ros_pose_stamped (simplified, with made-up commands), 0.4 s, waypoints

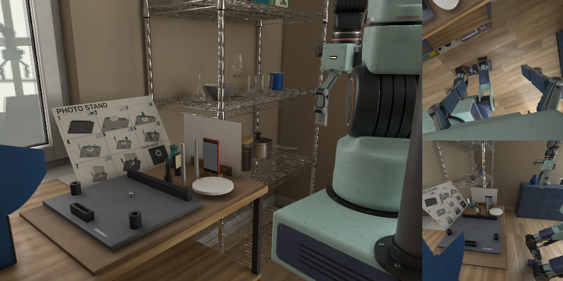R 243 -244 1019, 0 0 -100, 0 -100 0, 138. Base. Camera -182 506 1189, 75 -61 -26, -63 -77 -1
pose: {position: {x: 0.2435, y: -0.2441, z: 1.0187}, orientation: {x: 1.000, y: 0.000, z: 0.000, w: 0.000}}
gripper: {position: 0.1380}
base: {forward: 0.0000, left: 0.0000, turn_left: 0.000}

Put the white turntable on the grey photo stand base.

base: {forward: 0.0106, left: -0.0021, turn_left: 0.012}
